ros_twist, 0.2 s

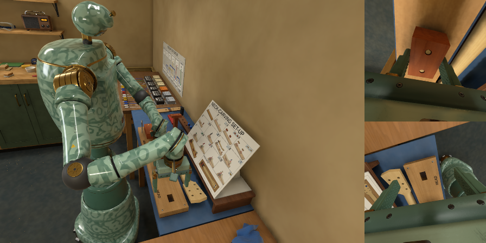R 378 -425 1059, 0 0 -100, -98 -18 0, 110. L 348 -156 929, 5 -20 -98, 98 21 1, 55. Base. Camera 315 -943 1656, 13 85 -51, 99 -11 8

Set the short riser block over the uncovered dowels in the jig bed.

right_twist: {linear: {x: 0.000, y: 0.000, z: 0.000}, angular: {x: 0.00, y: 0.00, z: 0.00}}
right_gripper: {position: 0.110}
left_twist: {linear: {x: 0.000, y: 0.003, z: -0.018}, angular: {x: 0.00, y: 0.00, z: 0.00}}
left_gripper: {position: 0.045}
cmd_vel: {linear: {x: 0.000, y: 0.000}, angular: {z: 0.00}}
